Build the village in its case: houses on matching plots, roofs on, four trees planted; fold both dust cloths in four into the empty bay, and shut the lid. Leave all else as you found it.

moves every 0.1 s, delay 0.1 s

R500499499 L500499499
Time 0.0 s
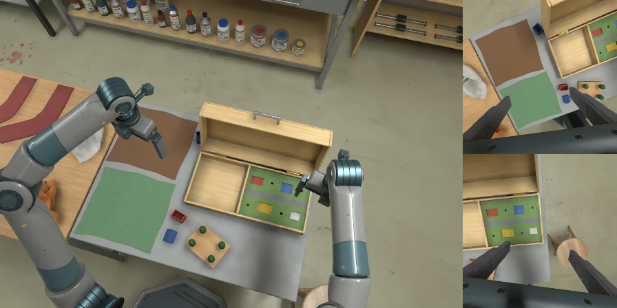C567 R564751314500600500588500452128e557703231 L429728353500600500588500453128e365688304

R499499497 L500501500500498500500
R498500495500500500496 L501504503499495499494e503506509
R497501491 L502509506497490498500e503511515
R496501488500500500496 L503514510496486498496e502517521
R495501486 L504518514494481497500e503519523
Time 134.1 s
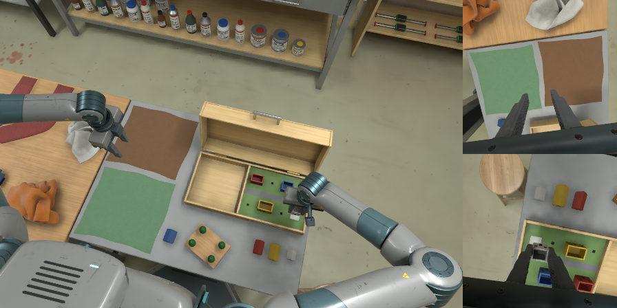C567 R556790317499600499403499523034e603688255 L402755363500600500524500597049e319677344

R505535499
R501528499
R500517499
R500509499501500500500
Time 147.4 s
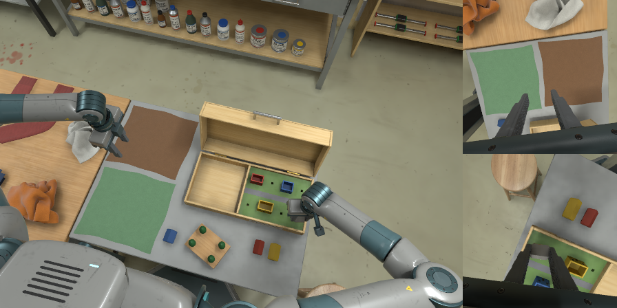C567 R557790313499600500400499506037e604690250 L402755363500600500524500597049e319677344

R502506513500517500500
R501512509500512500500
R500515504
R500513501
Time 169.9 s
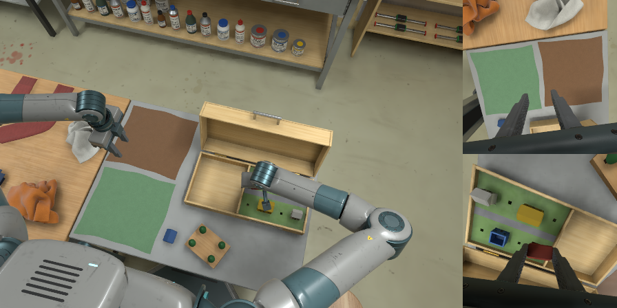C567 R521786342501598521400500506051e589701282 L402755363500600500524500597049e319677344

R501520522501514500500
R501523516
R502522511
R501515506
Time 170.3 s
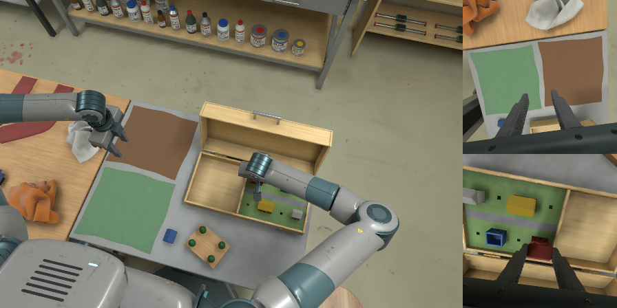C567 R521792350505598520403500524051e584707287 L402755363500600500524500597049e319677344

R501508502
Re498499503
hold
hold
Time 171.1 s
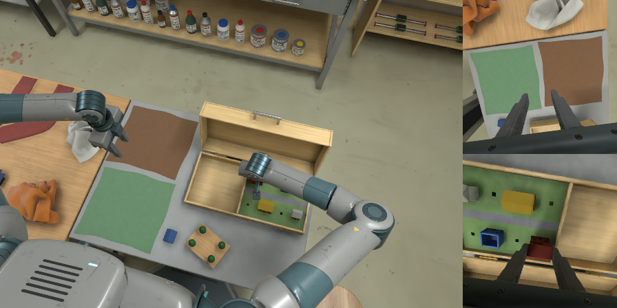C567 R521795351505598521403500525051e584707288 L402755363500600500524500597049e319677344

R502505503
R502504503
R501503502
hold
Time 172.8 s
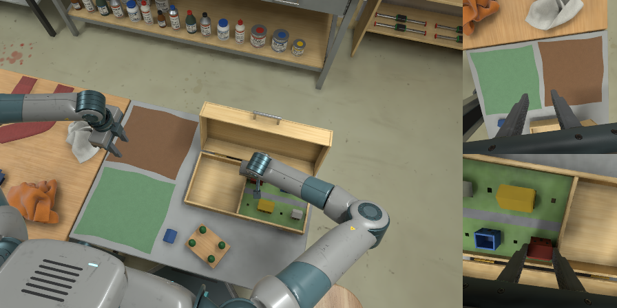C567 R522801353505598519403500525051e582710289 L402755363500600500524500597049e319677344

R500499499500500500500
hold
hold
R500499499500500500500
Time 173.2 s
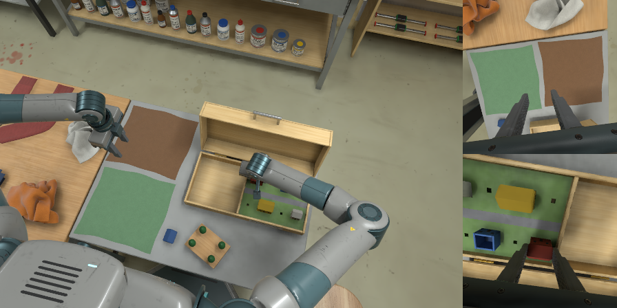C567 R522801353505598520403500525051e582710289 L402755363500600500524500597049e319677344

hold
hold
R500499499501500500512
hold
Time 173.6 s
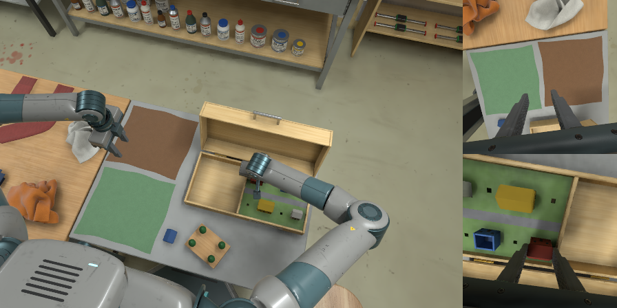C567 R522801353505598520403500524051e582710288 L402755363500600500524500597049e319677344

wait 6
R501499499
hold
hold
hold
R500490498
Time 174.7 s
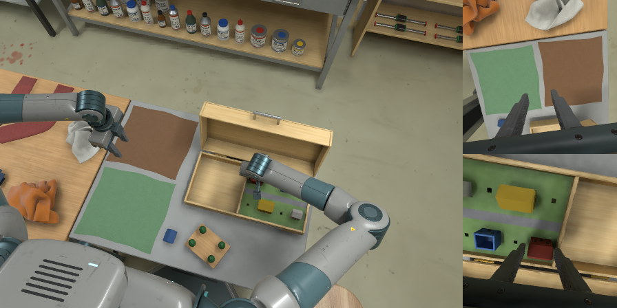C567 R522801353505598520403500524063e582710288 L402755363500600500524500597049e319677344

R499479496500499500500
R494466492499497500500
R488459487499494500500
R476465480499489500500
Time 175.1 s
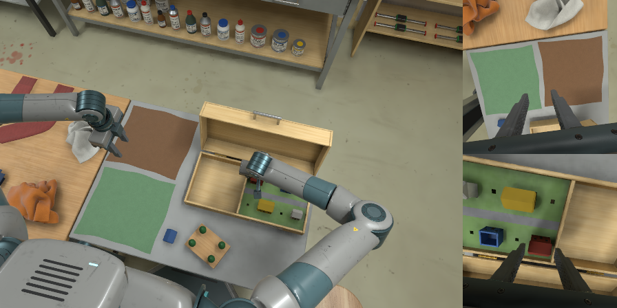C567 R521795352505598520403500523063e583708288 L402755363500600500524500597049e319677344

R465477475500483500500e497490509
R456490471500478501500
R452496470500475500500
R451499469499474500500
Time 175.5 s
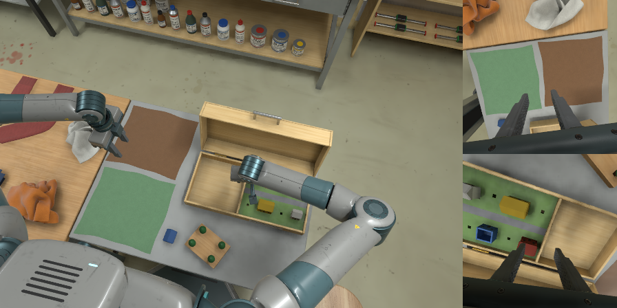C567 R509787343500598521400500502063e583705291 L402755363500600500524500597049e319677344

R450500468499474500500
R451501468499474501500
R450500468500474501500e481506520
R451500468500474501500
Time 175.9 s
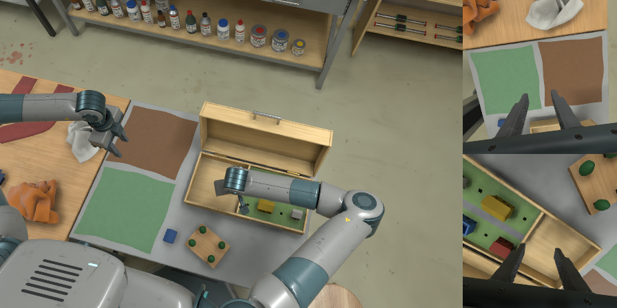C567 R494788334495598519403500475063e577707296 L402755363500600500524500597049e319677344

R451500468500474500500
R451500468500474500500
R451500468500474500500
R451500468500474501500e468508525
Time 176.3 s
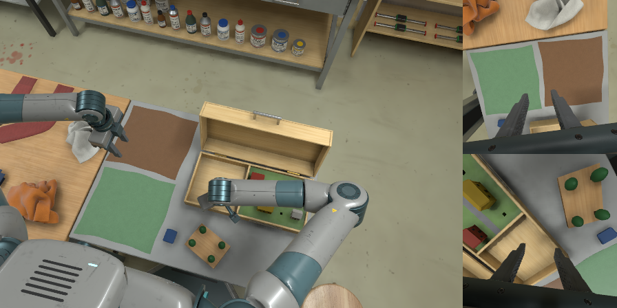C567 R479788324490598518414500449063e569710303 L402755363500600500524500597049e319677344

R451501468500474501500e466507526
R452501468500474501500e464506526
R452500468500474500500
R452500467500474500500
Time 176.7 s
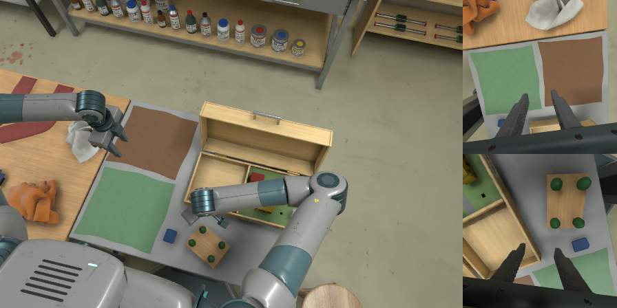C567 R466788316485598515429500430063e561712309 L402755363500600500524500597049e319677344

R452500467500475500500
R452501467500475501500
R452503468500475501500e452507522
R456512470500476501500e454510517
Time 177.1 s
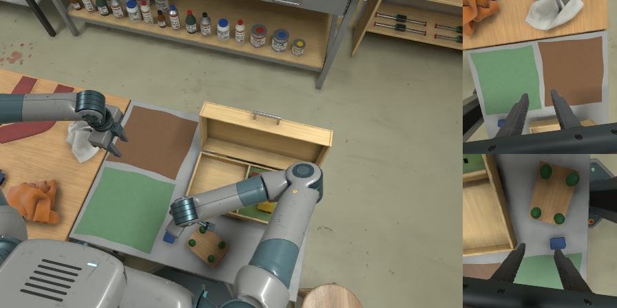C567 R449789305482598510453500412063e543715319 L402755363500600500524500597049e319677344

R462523474500479500500e459515511
R474533481500486500500e473521502
R486538488500492500500
R495535494
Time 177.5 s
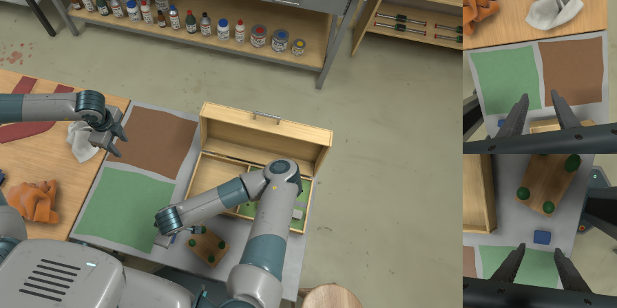C567 R439797298480598506470500405063e532721321 L402755363500600500524500597049e319677344

R499529497
R501518498
R500509499
R500503499
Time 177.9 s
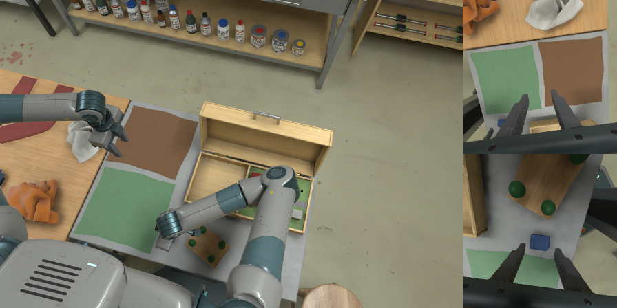C567 R439804298480598506471500404063e532725319 L402755363500600500524500597049e320677344

hold
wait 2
R501503499
R501507499
R501513499
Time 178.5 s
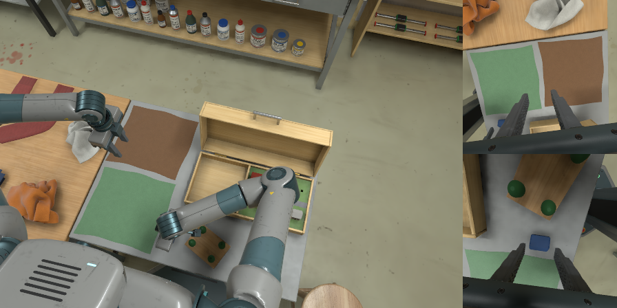C567 R439805298480598506471500404063e532726318 L402755363500600500524500597049e319677344

R501517499
R501518500
R501517499
R501514499
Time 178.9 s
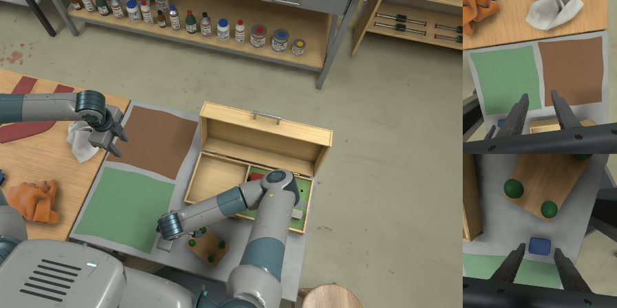C567 R439810298480598506471500404063e532729317 L402755363500600500524500597049e319677344

R500511499e501503498
hold
hold
hold
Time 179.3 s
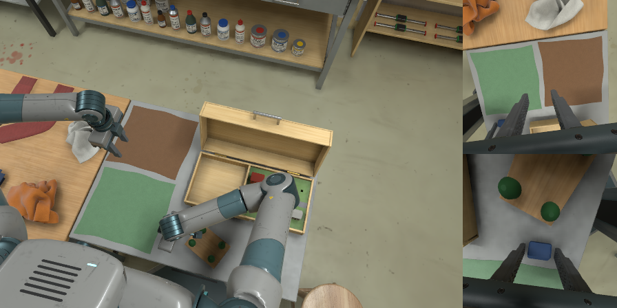C567 R439814298480598506471500404063e532730316 L402755363500600500524500597049e319677344

hold
R501499499500500500496
hold
R501499499500500500496
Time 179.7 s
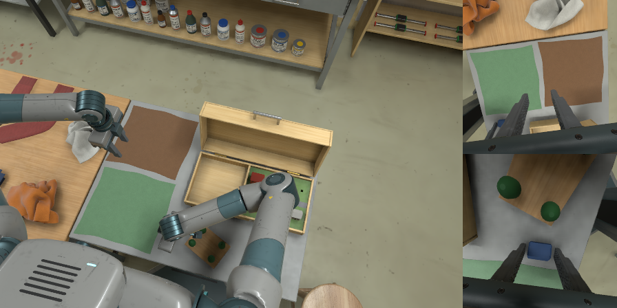C567 R439814298480598506471500404059e532730316 L402755363500600500524500597049e319677344

hold
R501500499500500500496
hold
R501500499500500500496
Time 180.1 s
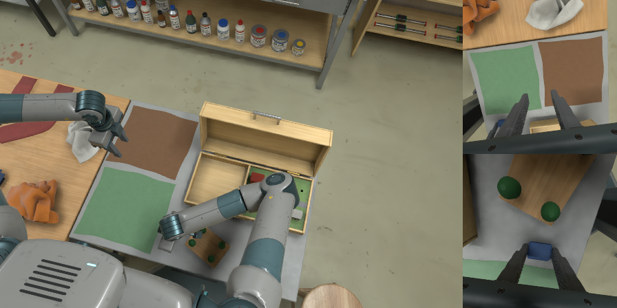C567 R439814298480598506471500404051e532730316 L402755363500600500524500597049e319677344

hold
R500499499500500500496
hold
R500499499500500500496
R500499499500500501505
hold
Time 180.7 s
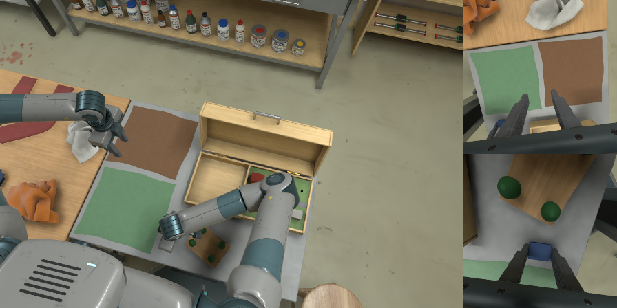C567 R439814298480598506471499404047e532730316 L402755363500600500524500597049e319677344

hold
hold
R501489499
R501478499
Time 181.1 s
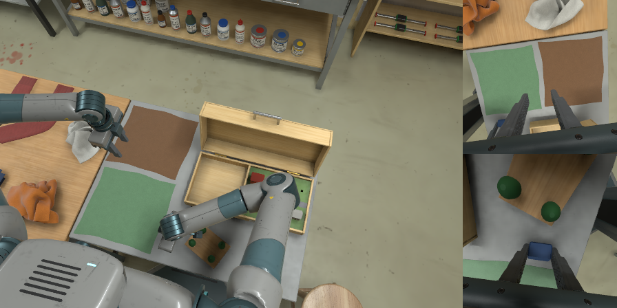C567 R439814298479598505471499404047e533730316 L402755363500600500524500597049e319677344

R501463499
R501452499e499471516
R502441499500501499500e499464520
R507436501500502499500e502459519
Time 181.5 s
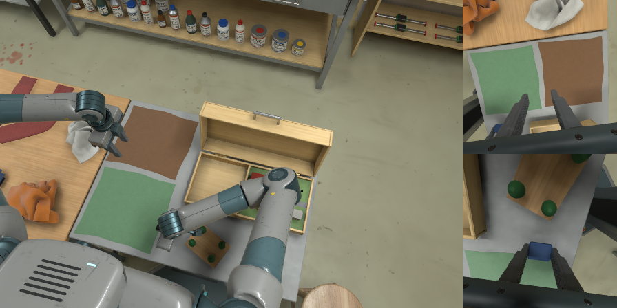C567 R439803298479598506471499404047e533726318 L402755363500600500524500597049e319677344

R521442506500508499500e519462510
R538455513500514500500e539467497
R552472518500520500500e557476484
R561486521500524500500e566483473
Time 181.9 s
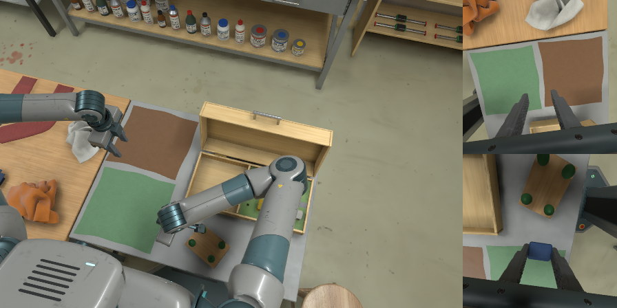C567 R447786302480598508460499408047e541713321 L401755363500600500524500597049e319677344

R565494523500525500500e568487465
R566498524500526500500e565489460
R566499524500526500500e563488457
R566500524501526500500e559487455
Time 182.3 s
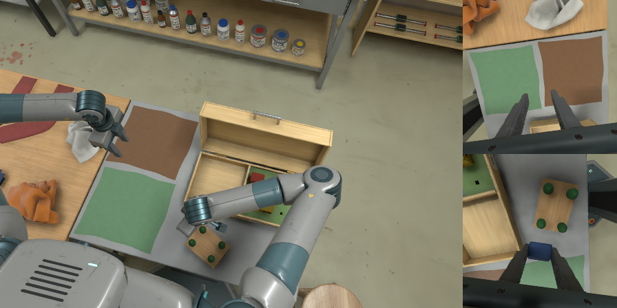C567 R467784310483598513437499423047e562709310 L402755363500600500524500597049e319677344

R566500523501526499500
R566500524501526499500
R567500524500526500500
R567500524500526500500e542485453
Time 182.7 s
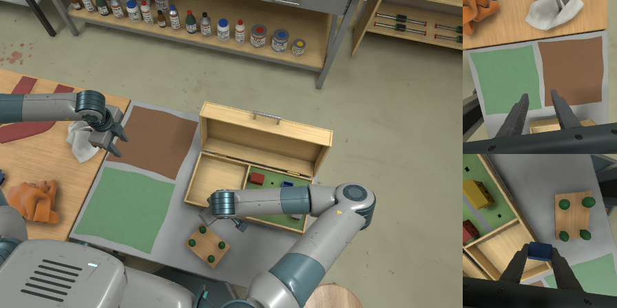C567 R484784316487598517420499440047e575706299 L402755363500600500524500597049e319677344

R567500523500526500500e538483455
R566499523501526500500
R566499524501526499500
R566500523500526499500
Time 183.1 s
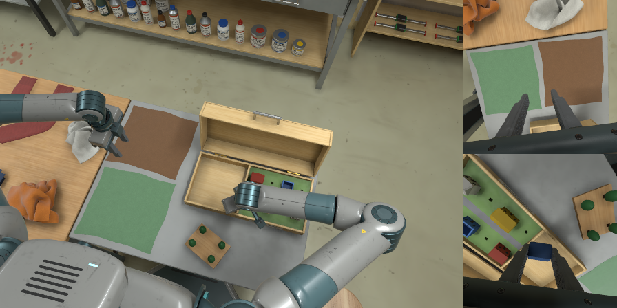C567 R505785324491598519407499464047e587701285 L402755363500600500524500597049e319677344

R566500523500526499500
R567500523500526500500e518488468
R567500523501526500500e515488472
R566499523501526500500
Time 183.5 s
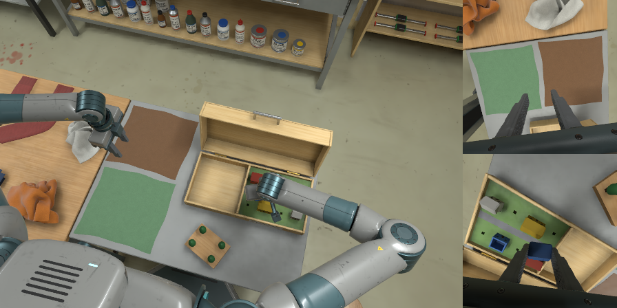C567 R528785333498598521400499495047e596697271 L402755363500600500524500597049e319677344

R563500522501525500500
R559502521501523499500
R546512518500518499500
R532521515500512499500
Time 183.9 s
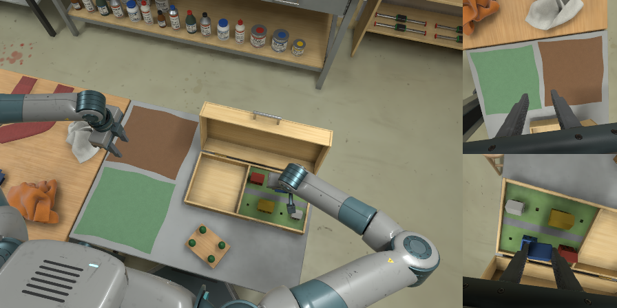C567 R546786340503598521402499520047e599695265 L402755363500600500524500597049e319677344

R518526511
R509524507
R504516504
hold
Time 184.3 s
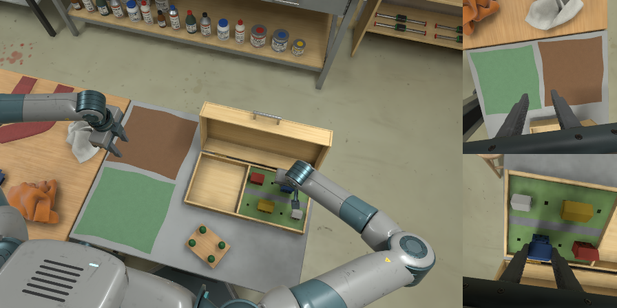C567 R550793343505598520403499525047e598698266 L402755363500600500524500597049e319677344

hold
hold
hold
R499501500
R499502501
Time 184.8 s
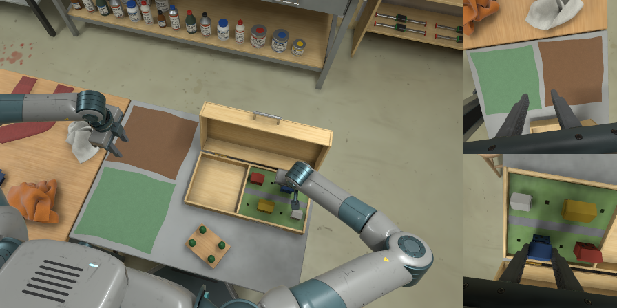C567 R551794343505598521403500525047e597699267 L402755363500600500524500597049e319677344

R499503502
R500504503
R500504503
R500503502
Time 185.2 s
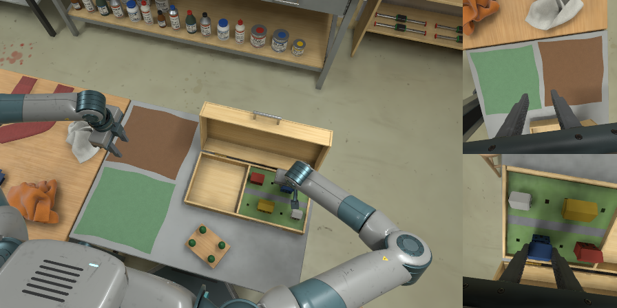C567 R551796344505598520403500525047e597700267 L402755363500600500524500597049e319677344

R499502501
hold
hold
hold
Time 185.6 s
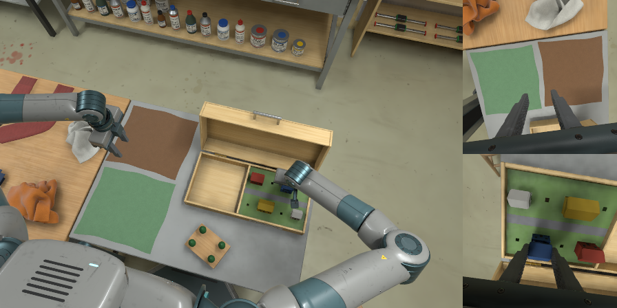C567 R551797345505598521403500525047e597701268 L402755363500600500524500597049e319677344

hold
R500500499501500501500
R500502500e499498503
R501504499e499499502
R500505499500499500500
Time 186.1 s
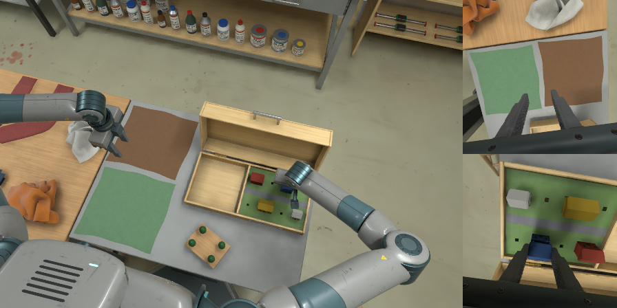C567 R551797345504598521403499525047e597700268 L402755363500600500524500597049e319677344

R500505499
R499505499
R500505499
R500506499
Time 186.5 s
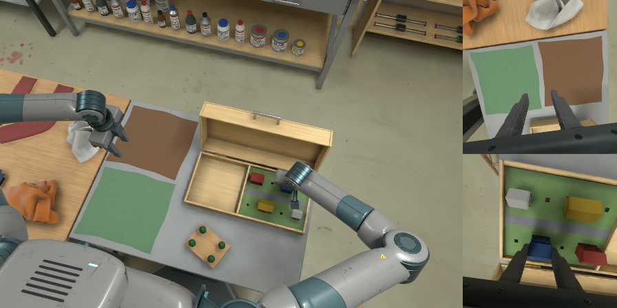C567 R551799345504598521403499524047e596701268 L402755363500600500524500597049e319677344

R500506499
R500506499
hold
R500499499
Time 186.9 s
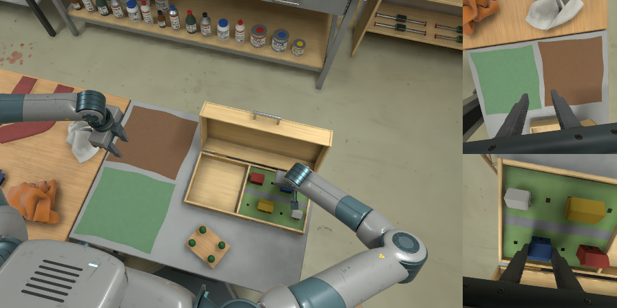C567 R551801345504598521403499524047e596702268 L402755363500600500524500597049e319677344

hold
hold
hold
hold
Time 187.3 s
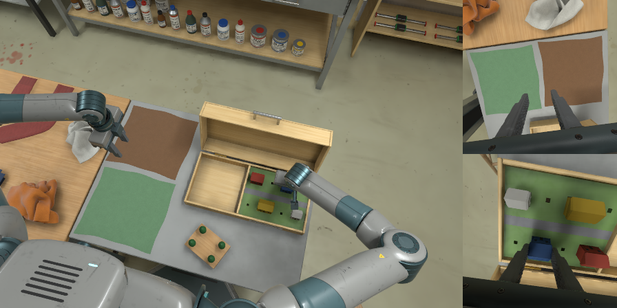C567 R551801345504598521403499524047e596702268 L402755363500600500524500597049e319677344

R499499499
R499499499500500500513
hold
hold
hold
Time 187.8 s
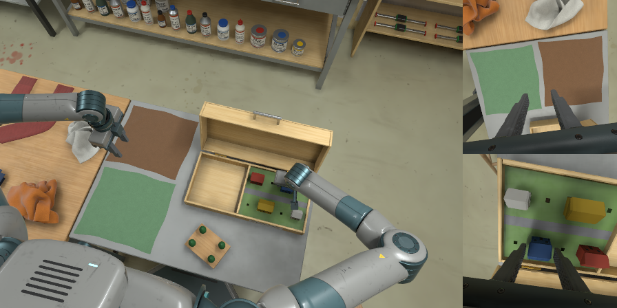C567 R551801345504598521403499524060e596702268 L402755363500600500524500597049e319677344

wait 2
R500490498
R499480497
R498467494500498500500
R496460491500495499497
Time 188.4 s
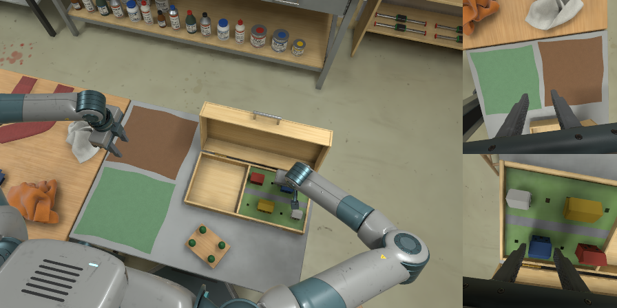C567 R551796344504598521403499524060e597700267 L402755363500600500524500597049e319677344

R493463488499488499500
R491470486498483498500
R489480485497479498500
R488487485497477498500e502489500
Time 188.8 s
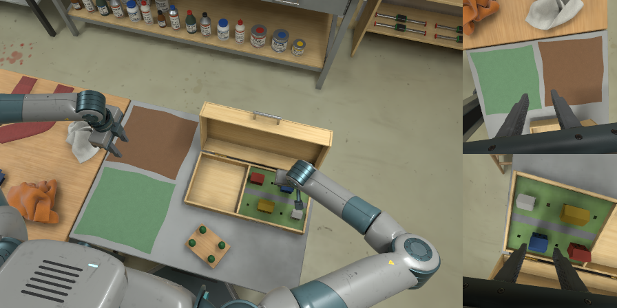C567 R548786341503598520400501509057e599695265 L402755363500600500524500597049e319677344

R489493485496476498500e502489501
R489495485496476498496
R489497485496476498500
R489497485497476498500
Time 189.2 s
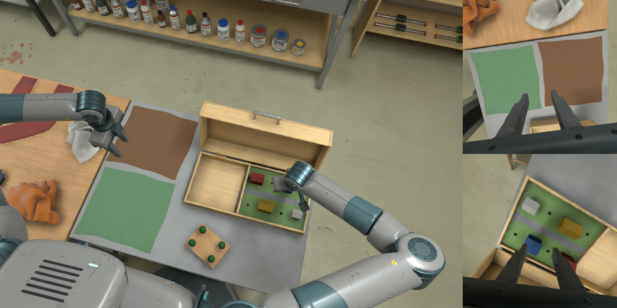C567 R545784336500599517401503484053e600692265 L402755363500600500524500597049e319677344

R488498485497476498500
R488498485497476498500
R489498486497476498500
R489498485496476498496
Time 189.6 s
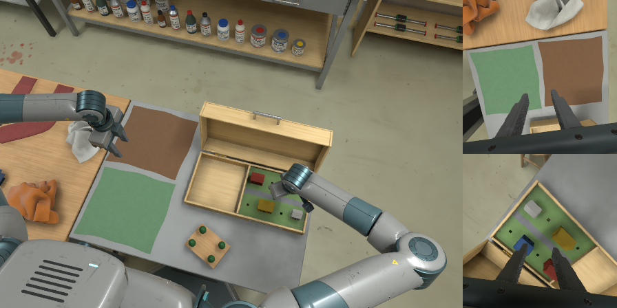C567 R542784333499599514408504462053e600691265 L402755363500600500524500597049e319677344

R489498485496476498500
R489498485497476498500
R489498485497476498500
R489498485497476498497e498496507
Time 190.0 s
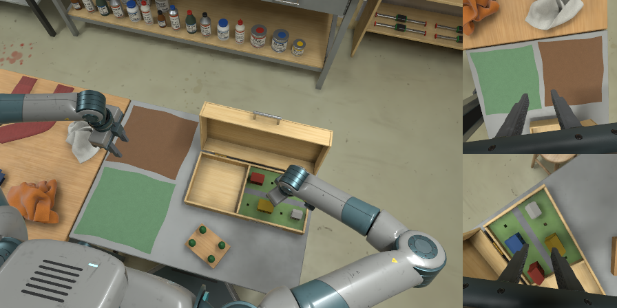C567 R539784328498599510422505437049e599691266 L402755363500600500524500597049e319677344

R489498485497476498500e497494509
R490498485496476498500
R490498485496476498500
R489498485496476498497
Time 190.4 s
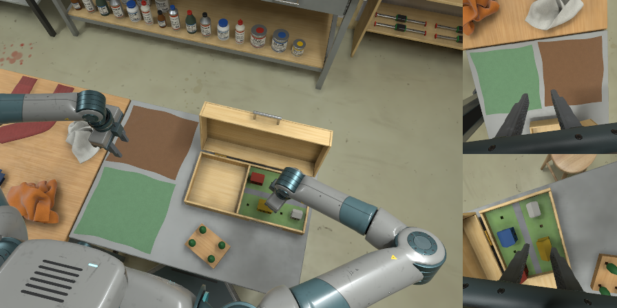C567 R536783324498600506439504421046e599689267 L402755363500600500524500597049e319677344

R490498486497477498500
R490498487497478498500
R492498488498481499500
R493498489498483499500
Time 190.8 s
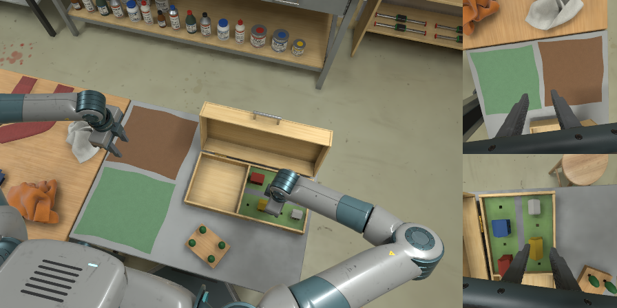C567 R533783320499600503460502408043e598688269 L402755363500600500524500597049e319677344

R494498491498487499500
R496499493498490499500
R497499496
hold
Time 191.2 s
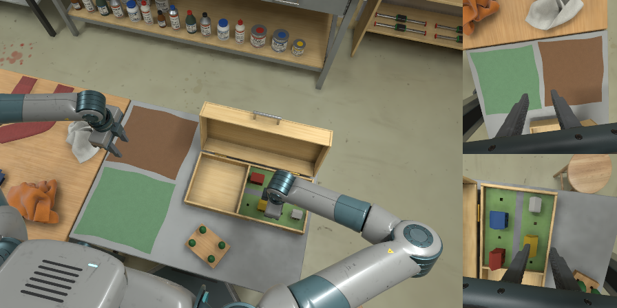C567 R531783317500600500474500403043e597688271 L402755363500600500524500597049e319677344

R499499498500498500500
hold
hold
hold
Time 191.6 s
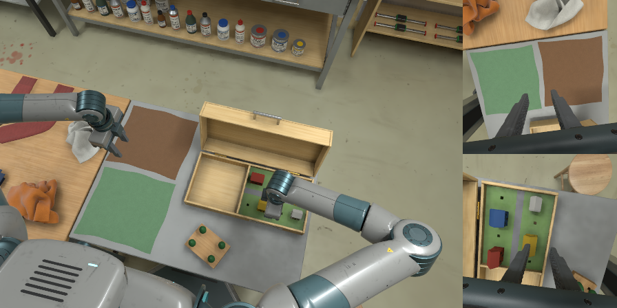C567 R531783317500600500476500403043e597688271 L402755363500600500524500597049e319677344

hold
B494506500
B485515501
B473526501
B464534501
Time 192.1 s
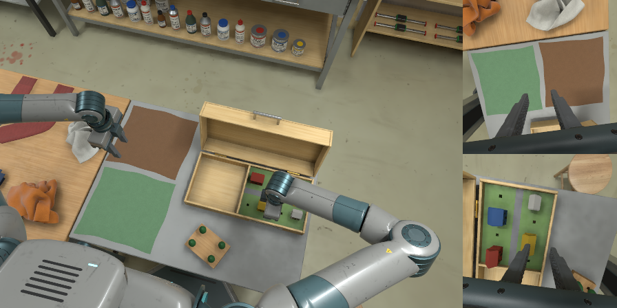C567 R529784316499600500476500403043e594688269 L400755362500600500524500597049e316677342

B458541502
B456543502
B456542502
B460538502
